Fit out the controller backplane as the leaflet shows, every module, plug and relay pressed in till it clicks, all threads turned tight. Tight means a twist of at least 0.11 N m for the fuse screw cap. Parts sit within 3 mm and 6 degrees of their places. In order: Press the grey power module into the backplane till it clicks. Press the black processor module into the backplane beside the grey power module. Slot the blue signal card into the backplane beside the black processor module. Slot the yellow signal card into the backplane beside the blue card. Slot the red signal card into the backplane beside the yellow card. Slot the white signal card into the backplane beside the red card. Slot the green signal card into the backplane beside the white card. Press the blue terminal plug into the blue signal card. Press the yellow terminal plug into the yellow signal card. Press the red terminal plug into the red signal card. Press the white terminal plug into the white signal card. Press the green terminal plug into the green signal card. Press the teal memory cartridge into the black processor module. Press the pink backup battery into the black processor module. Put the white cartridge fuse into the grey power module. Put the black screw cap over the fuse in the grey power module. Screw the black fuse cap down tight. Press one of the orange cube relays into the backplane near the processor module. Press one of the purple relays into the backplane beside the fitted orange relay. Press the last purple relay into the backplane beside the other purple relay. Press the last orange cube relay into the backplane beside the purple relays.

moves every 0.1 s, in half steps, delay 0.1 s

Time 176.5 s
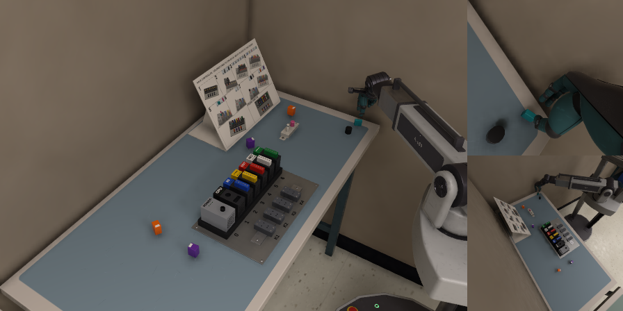C540 R639769632500600499517501599026t515527622i523568623m506568623r491531578l482532570e641714580

R498548498500498500500
R498538500t500504500i500496500m500495500
R498524500t500504500i500496500m500495500
Ri500496499
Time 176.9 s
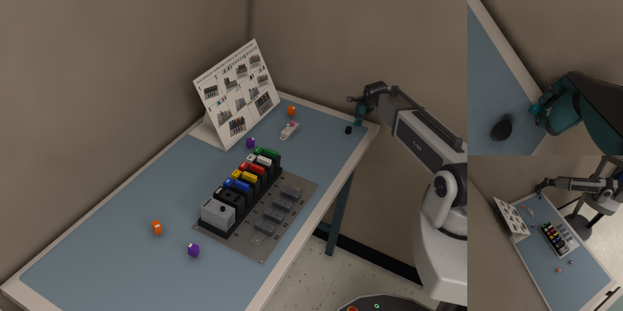C540 R639778632500600499515501599016t515532622i523564623m506562623r491531578l482532570e641721580

Rt500504500i500496499
Rt500503499i500499500m500498499r500500499
Rt501514495i499494499m500493497r500499497l501500498
R498500500t503524489i498488497m499487494r500499496l501499496
